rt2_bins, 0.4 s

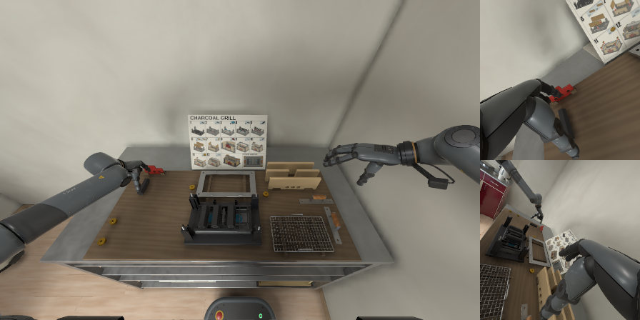R 468 -334 303, 15 26 -95, 48 82 30, 96, tips 17 -13 122, 29 106 123, 6 107 125, -18 107 121. L 592 453 109, -3 1 -100, -99 -11 3, 68, tips 17 11 123, 29 -103 125, 6 -44 75, -13 -40 66. Base. Head 0 45. Camera 131 0 693, 71 0 -71, 0 -100 0

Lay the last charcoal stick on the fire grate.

0 128 128 128 128 128 128 0 128 128 128 128 128 128 128 128 128 128 128 128 138 158 103 129 123 128 77 128 128 128 128 128 128 128 128 128 128 128 128 128 128 128 128 128
